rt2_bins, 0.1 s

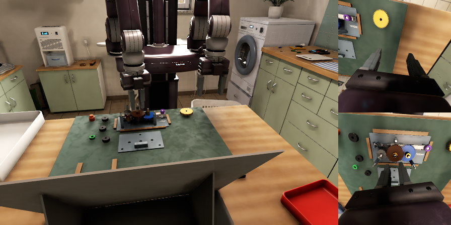R 364 -136 106, 1 0 -100, -23 97 0, 24. L 380 133 147, 0 -2 -100, 1 100 -2, 70. Base. Camera 1026 -135 444, -86 15 -49, 17 99 1

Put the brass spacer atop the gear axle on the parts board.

0 123 128 125 126 127 118 190 128 128 128 128 128 128 65 128 128 128
